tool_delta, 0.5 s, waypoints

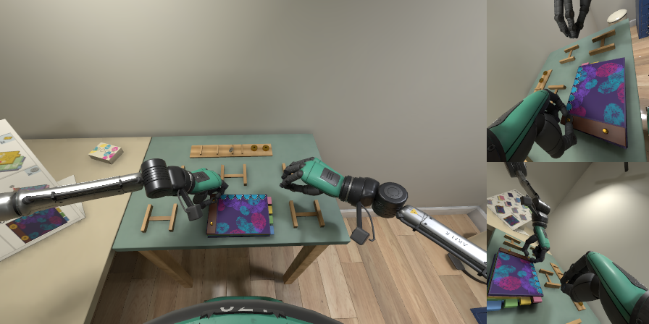R 112 456 303, -54 77 34, -66 -64 39, 0, tips 15 41 124, 22 51 125, 4 50 125, -13 51 122, -27 53 109. L -88 537 300, 0 100 0, -74 0 -67, 6, tips 18 -32 106, 18 -61 108, 7 -45 64, -10 -42 57, -22 -41 52. Base. Head 0 48. Camera 566, 0 77 64, 100 0 0

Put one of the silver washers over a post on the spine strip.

R500500500500499500500t501504499i499496498m500499500r500501500l500500500 L500500502500500498504t500503500i500497500m500500500r501501500l501501501 B500500500 E499500
